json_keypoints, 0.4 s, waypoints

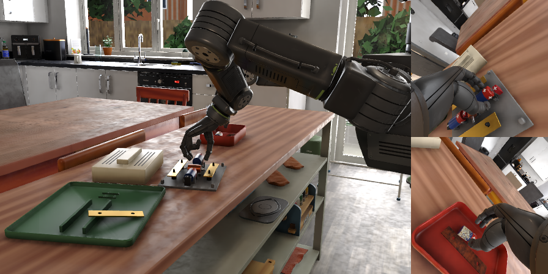R 708 -159 58, 1 0 -100, 88 48 1, 34, tips 13 16 105, 20 63 105, 5 63 105, -8 34 55, -18 33 50. L 537 149 42, -1 2 -100, -86 -51 0, 31, tips 12 -17 104, 19 -61 106, 5 -61 105, -8 -34 55, -18 -33 50. Camera -144 932 346, 62 -75 -23, -76 -64 1
{"right": {"points": [707.1, -159.5, 178.1, 684.2, -171.9, 57.9, 731.4, -146.0, 58.3], "thumb": [12.9, 16.1, 104.6], "index": [20.3, 62.6, 105.2], "middle": [5.1, 62.6, 105.3], "ring": [-8.3, 33.6, 55.2], "little": [-17.9, 33.1, 49.8]}, "left": {"points": [538.4, 146.9, 161.6, 515.6, 135.9, 41.6, 559.4, 161.7, 41.7], "thumb": [12.3, -17.5, 104.3], "index": [19.5, -61.0, 105.7], "middle": [5.4, -60.9, 105.5], "ring": [-8.1, -34.0, 55.2], "little": [-18.2, -32.7, 50.0]}}

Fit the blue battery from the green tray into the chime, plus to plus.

{"right": {"points": [706.9, -159.2, 178.2, 684.1, -171.7, 58.1, 731.2, -145.8, 58.4], "thumb": [13.0, 16.0, 104.6], "middle": [5.1, 62.7, 105.3], "ring": [-8.3, 34.1, 55.1], "little": [-17.7, 33.1, 49.8]}, "left": {"points": [537.8, 146.6, 179.4, 515.0, 135.6, 59.4, 558.8, 161.5, 59.5], "thumb": [12.4, -17.1, 104.3], "index": [19.4, -61.1, 105.7], "middle": [5.4, -61.2, 105.4], "ring": [-8.1, -34.0, 55.3], "little": [-18.1, -32.8, 50.4]}}
